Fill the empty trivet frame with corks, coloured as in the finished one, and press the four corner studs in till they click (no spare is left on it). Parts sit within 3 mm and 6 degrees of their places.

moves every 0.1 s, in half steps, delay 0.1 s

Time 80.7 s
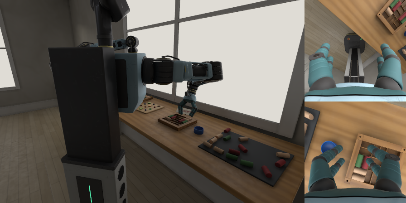C517 R557596493473587458415499553056t519464631i519536631m481536631r481464631e572523444 L470540498500600500598500480111t519566631i519434631m481434631r481566631e395499503

R613500418498466499500
R613500418498466499500
R613498418498468499500
R613498418500468497500
R613498418500466497500
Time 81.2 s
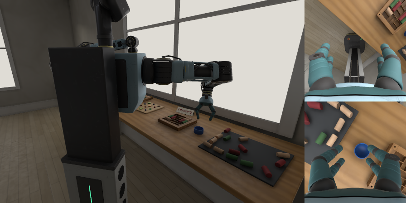C517 R582596476484587453405499531056t519464631i519536631m481536631r481464631e578522431 L470540498500600500598500480111t519566631i519434631m481434631r481566631e395499503

R615498419498466499500
R615498419498466499500
R615500419498466499500
R615504419500466497500
R612508420500466497500
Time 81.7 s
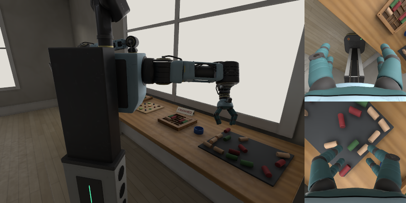C517 R607596459496587451400499507056t519464631i519536631m481536631r481464631e580522421 L470540498500600500598500480111t519566631i519434631m481434631r481566631e395499503

R600518428500470497500
R585528439500474497500
R557534458500482497500e501504511
R535536474
R514524488500494497500
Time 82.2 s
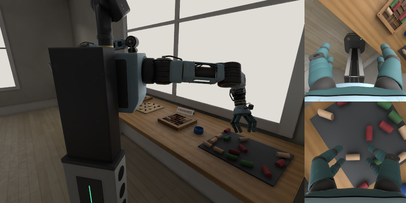C517 R626602445505587451401499488056t519464631i519536631m481536631r481464631e580522417 L470540498500600500598500480111t519566631i519434631m481434631r481566631e395499503

hold
R500502497
hold
hold
R498510499
R498522499t500505500i500495500m500495500r500505500
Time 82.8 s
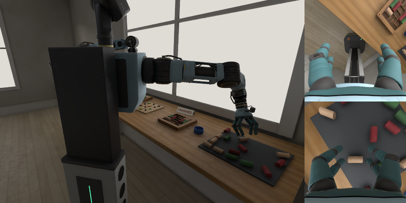C517 R627604445507587450401500487056t519464631i519536631m481536631r481464631e580523418 L470540498500600500598500480111t519566631i519434631m481434631r481566631e395499503

R498530499
R498528499t500501500i500498500m500498500r500502500
R498520499t500504499i500493499m500493499r500507499
R497512498t500501500i500499500m500499500r500501500
R497504498t500504500i500495500m500495500r500505500
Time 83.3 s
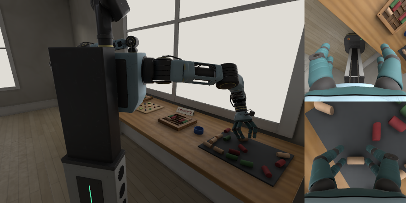C517 R628609445507587450401500487048t519468631i519532631m481532631r481468631e579525421 L470540498500600500598500480111t519566631i519434631m481434631r481566631e395499503

Rt500500501i500501501m500500501r500500501
Ri500501500
hold
Rm500499500r500501500
hold
hold
Rm500498499r500502499
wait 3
R497480498
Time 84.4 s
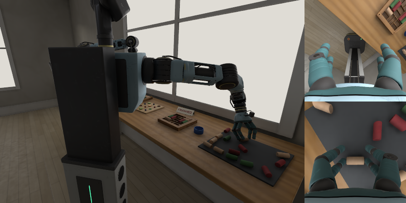C517 R628610445507587450401500487045t519469631i519530631m481531631r481469631e579525421 L470540498500600500598500480111t519566631i519434631m481434631r481566631e395499503

R494462501
R481442508500506500500r500502500
R463434519500512500500m500498500
R432438536500522500500
R405450551500532500500
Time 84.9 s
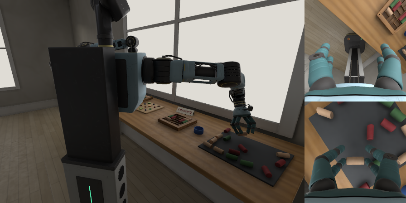C517 R624601447505587450400500491045t519469631i519530631m481531631r481469631e580522417 L470540498500600500598500480111t519566631i519434631m481434631r481566631e395499503

R386468563499538502500
R378482567499542502500
R376492569499542502500
R376498569499542502500
R376498569500542503500e496498545
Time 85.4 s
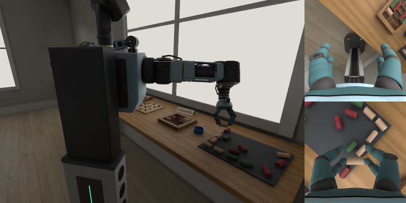C517 R600596461492587451402501518045t519469631i519531631m481531631r481469631e580521419 L470540498500600500598500480111t519566631i519434631m481434631r481566631e395499503

R375498571500542503500r500503500
R375498571502544501500m500497500
R374500569500544503500
R375500571502542501500
R375500571500542503500
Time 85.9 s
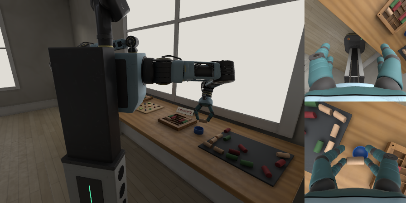C517 R571596478476587457413501550045t519469631i519531631m481531631r481469631e578522430 L470540498500600500598500480111t519566631i519434631m481434631r481566631e395499503

R375502571502542501500
R376508569500542503500
R390516562502538501500e481506551
R407526552500532503500
R434532537502524501500
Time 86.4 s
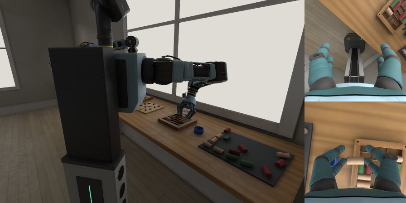C517 R547598492465587465431501572045t519469631i519531631m481531631r481469631e574523440 L470540498500600500598500480111t519566631i519434631m481434631r481566631e395500503

R456534521502516501500
R477524510
hold
hold
hold
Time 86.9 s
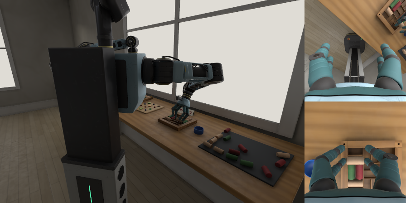C517 R542603496462587468436500577045t519469631i519531631m481531631r481469631e573525443 L470540498500600500598500480111t519566631i519434631m481434631r481566631e395499503

R497500498
hold
hold
R498498499m500497499
hold
Rr500503499
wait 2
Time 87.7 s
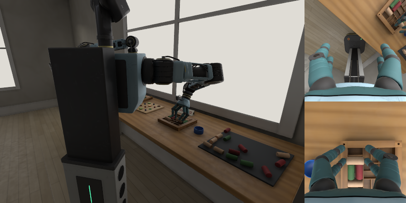C517 R542603496462587468436500577045t519469631i519531631m481531631r481469631e573525443 L470540498500600500598500480111t519566631i519434631m481434631r481566631e395500503

Rm500497500
R498502499
R498508499
R498516499r500503500
R498520499
R497520498
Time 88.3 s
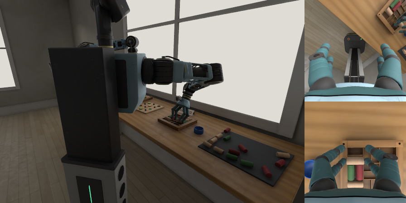C517 R542605496462587468436500577045t519469631i519531631m481531631r481469631e573525444 L470540498500600500598500480111t519566631i519434631m481434631r481566631e395500503

R497514498
R497508498t500495500i500506500m500503500r500497500
Rr500496500
R498500499m500504500r500496500
Ri500502500m500503500r500497500
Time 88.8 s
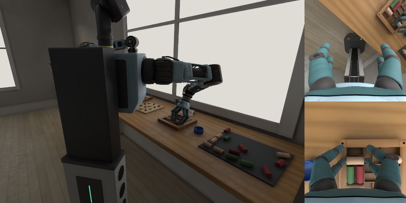C517 R542608496462587468436500577052t519466631i519534631m481532631r481467631e572527444 L470540498500600500598500480111t519566631i519434631m481434631r481566631e395500503

Rm500503500r500498500
hold
Rm500501500
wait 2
R498482499
R499466494
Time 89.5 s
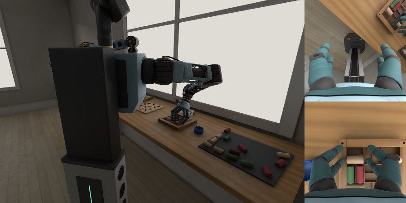C517 R542608496462587468436500577055t519465631i519536631m481536631r481465631e572527445 L470540498500600500598500480111t519566631i519434631m481434631r481566631e395500503

R506448479
R519442456
R534448426500502500500
R548462401
R556478384497502500500
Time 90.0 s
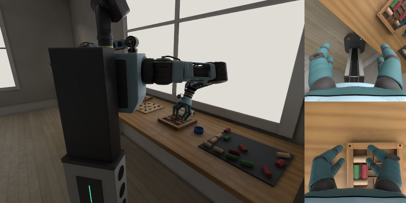C517 R545598490462587469436500577055t519465631i519536631m481536631r481465631e576523436 L470540498500600500598500480111t519566631i519434631m481434631r481566631e395500503

R559488377497502500500
R558494375497502500500
R558498375
R558500375497502500500
R561500375
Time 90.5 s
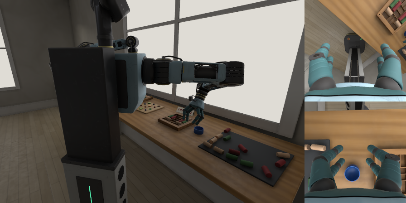C517 R558596465461587469438500578055t519465631i519536631m481536631r481464631e580521409 L470540498500600500598500480111t519566631i519434631m481434631r481566631e395500503

R561498375497502500500
R561500375498502499500
R559504374e463494406 Le504500501
R559510377498502499500e464496419
R551520391e468496437
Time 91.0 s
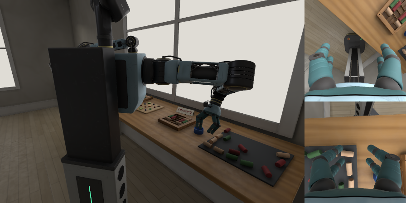C517 R571596438460587470439500579055t519465631i519536631m481536631r481464631e574519386 L470540498500600500598500480111t519566631i519434631m481434631r481566631e395500503

R543530407e476496459
R529536436
R518536461
R507526480498500499500
hold
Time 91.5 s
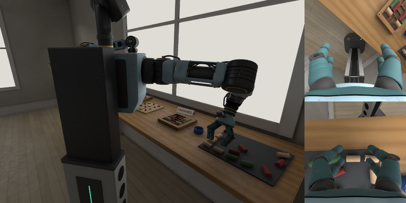C517 R579602420460587470440500580055t519465631i519536631m481536631r481464631e570519377 L470540498500600500598500480111t519566631i519434631m481434631r481566631e395500503

hold
hold
hold
R497512500
R497524500t500505500i500495500m500495500r500505500
R498530499t500503500
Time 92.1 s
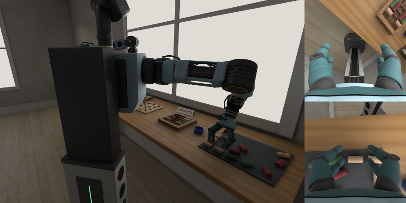C517 R580605419460587470440500580055t519465631i519536631m481536631r481465631e570519378 L470540498500600500598500480111t519566631i519434631m481434631r481566631e395500503

R498526499t500504500
R498520499t500504499i500495499m500495499r500505499
R498512499t500501500i500499500m500499500r500501500
hold
Rt500499500
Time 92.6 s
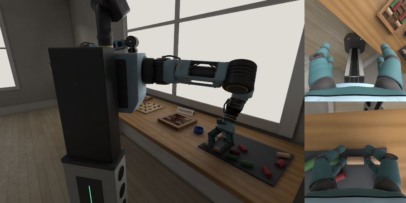C517 R580610420460587470440500580044t519470631i519530631m481531631r481469631e572519380 L470540498500600500598500480111t519566631i519434631m481434631r481566631e395500503

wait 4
Rm500498500
hold
Rr500502500
hold
R497488498
R497472500
R491452508m500498500e489500481
R482438524
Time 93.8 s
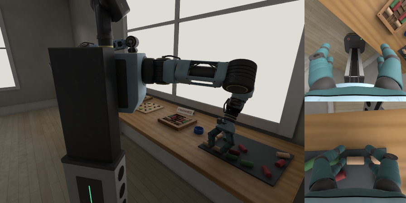C517 R580608420460587470440500580045t519469631i519531631m481531631r481469631e571519379 L470540498500600500598500480111t519566631i519434631m481434631r481566631e395500503

R465438552
R449446579500498500500r500502500
R436464602
R429478612500498503500
R427490615500498503500
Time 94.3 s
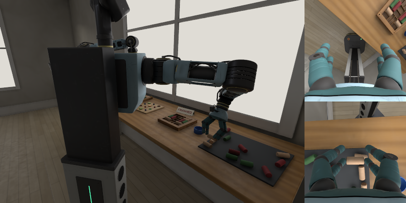C517 R571597434461587469439501579046t519469631i519531631m481531631r481469631e574519385 L470540498500600500598500480111t519566631i519434631m481434631r481566631e395500503

R425496614502498501500
R425498614m500497500r500503500
R427498615502498501500
R427498615502498501500
R425500617
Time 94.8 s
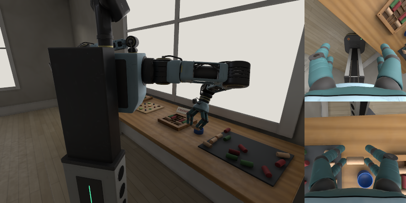C517 R558596457461587468438501578046t519469631i519531631m481531631r481469631e579521403 L470540498500600500598500480111t519566631i519434631m481434631r481566631e395500503

R425504617503498500500e495502628
R427506615m500497499r500503499
R434514606503498500500
R441522591
R456530567
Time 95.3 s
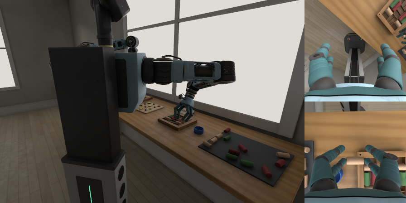C517 R543597482462586467436501577046t519469631i519531631m481531631r481469631e578522429 L470540498500600500598500480111t519566631i519434631m481434631r481566631e395499503

R471534544
R486528522
R492516507
hold
hold
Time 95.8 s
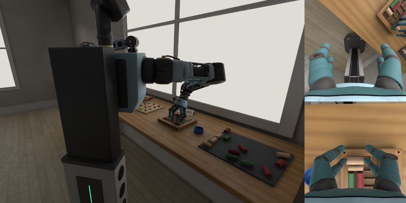C517 R537603491461586468436500577046t519469631i519531631m481531631r481469631e574525441 L470540498500600500598500480111t519566631i519434631m481434631r481566631e395499503

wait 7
Rr500503500
hold
hold
R498506499500498500500
R500514497
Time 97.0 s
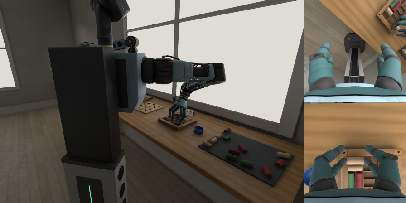C517 R537603492461587468436500577046t519469631i519531631m481531631r481469631e574525441 L470540498500600500598500480111t519566631i519434631m481434631r481566631e395499503

R500520497
R500520497
R498516499
Rt500495500i500505500m500503500r500498500
R496504499m500504500r500497499
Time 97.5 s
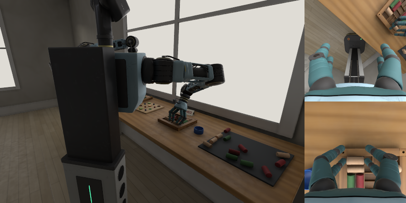C517 R537607491462586468436500576046t519469631i519531631m481531631r481469631e574526442 L470540498500600500598500480111t519566631i519434631m481434631r481566631e395499503

Rm500505500r500496499
Rr500496500
hold
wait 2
R500484497
R501468496
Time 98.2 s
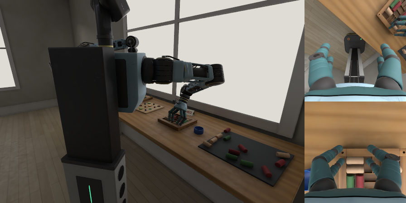C517 R537608491462587468436500576055t519464631i519535631m481536631r481464631e573526442 L470540498500600500598500480111t519566631i519434631m481434631r481566631e395499503

R508450483500502500500
R518444463
R534448433500506500500
R548460411500508500500
R558476395498508499500
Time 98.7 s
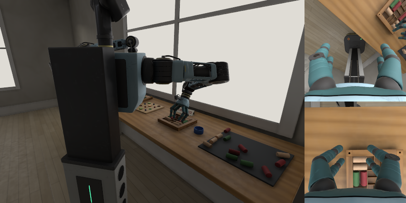C517 R541598484461587469437500578055t519464631i519535631m481536631r481464631e578522428 L470540498500600500598500480111t519566631i519434631m481434631r481566631e395500503

R560486389497508500500
R561494388497508500500
R561498388497510500500
R562500386497510500500
R562500386498508499500e477498389
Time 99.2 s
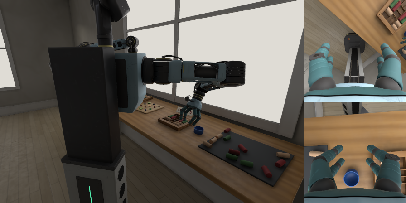C517 R553596463459587472442500582055t519464631i519535631m481536631r481464631e580521407 L470540498500600500598500480111t519566631i519434631m481434631r481566631e395500503

R562504386500508500500e474498396
R560512389500508500500e468502404
R553522402497508500500
R543530417498506499500
R531536443498504499500
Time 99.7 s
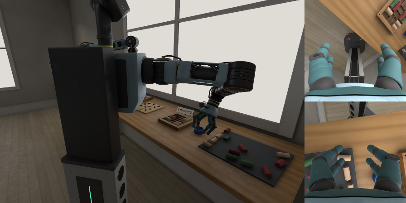C517 R566597440457587475448499586055t519464631i519535631m481536631r481464631e574520385 L470540498500600500598500480111t519566631i519434631m481434631r481566631e395500503

R518536466
R507524485
hold
hold
hold
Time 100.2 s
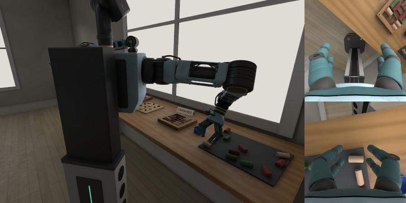C517 R570604433457587475450500586055t519464631i519535631m481536631r481464631e573520382 L470540498500600500598500480111t519566631i519434631m481434631r481566631e395500503

R496512499500502500500
R494526501500504500500t500505500i500495500m500495500r500505500
R496532502
R497528500t500502500i500497500m500497500r500503500
R498518499t500505499i500492499m500492499r500508499
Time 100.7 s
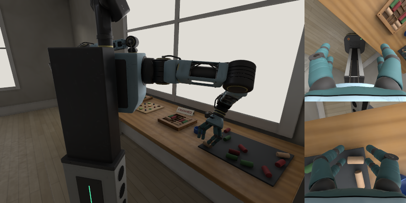C517 R570608433456586475451500587048t519468631i519532631m481533631r481467631e574520384 L470540498500600500598500480111t519566631i519434631m481434631r481566631e395500503

R497512498t500502500i500497500m500497500r500503500
Rt500505499i500493499m500492499r500508499
Rt500499500i500503500m500500501r500499500
hold
Rt500497501i500504501
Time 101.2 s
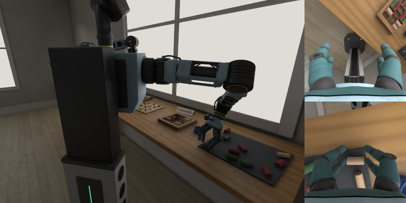C517 R570610433456587476451500587042t519471630i519529630m481531631r481468631e574520386 L470540498500600500598500480111t519566631i519434631m481434631r481566631e395500503

Rm500499500r500501500
hold
Rm500499499
hold
R498496499r500502500
R498484499
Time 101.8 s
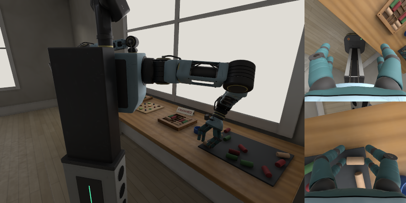C517 R570610433456587476451500587046t519469631i519531631m481531631r481468631e574520386 L470540498500600500598500480111t519566631i519434631m481434631r481566631e395500503

R497466500
R489448511
R478436529500498500500m500498500e496504495
R459438557500496500500
R444450583500494500500r500502500
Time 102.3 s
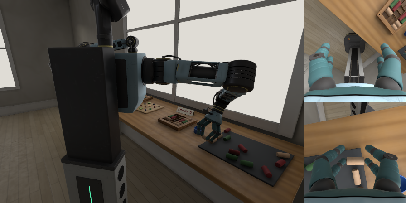C517 R568601436457587476451500587046t519469631i519531631m481532631r481469631e573519383 L470540498500600500598500480111t519566631i519434631m481434631r481566631e395500503

R432468602500492500500
R427482608499492502500m500498500
R426492610500492500500
R426496610502494501500
R425498611502494501500
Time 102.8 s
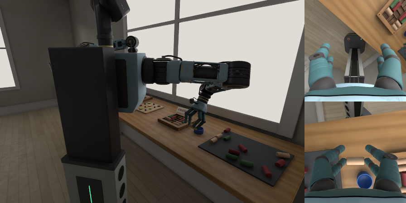C517 R554596458459587472446501584046t519469631i519531631m481531631r481469631e579521399 L470540498500600500598500480111t519566631i519434631m481434631r481566631e395500503

R425498611502494501500m500497500
R425500611502492501500
R425500611503492500500e480502631
R425500611503494500500e470500628
R425500611503494500500r500503500e458502627
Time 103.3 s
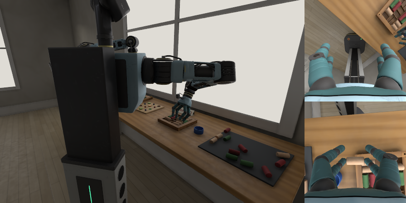C517 R539596482460586469441501581046t519469631i519531631m481531631r481469631e579522426 L470540498500600500598500480111t519566631i519434631m481434631r481566631e395500503

R426504610503494500500e447506625
R427508608503494500500e438510616
R434518598503494500500e434518603
R444526583r500503499
R462532556503496500500m500497499
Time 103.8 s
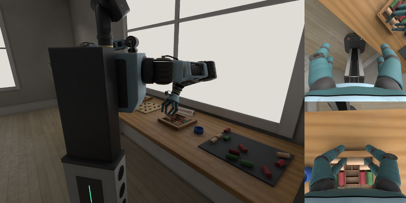C517 R524598505461586468437501578046t519469631i519531631m481531631r481469631e568523452 L470540498500600500598500480111t519566631i519434631m481434631r481566631e395500503

R477534533
R489524514
hold
hold
hold
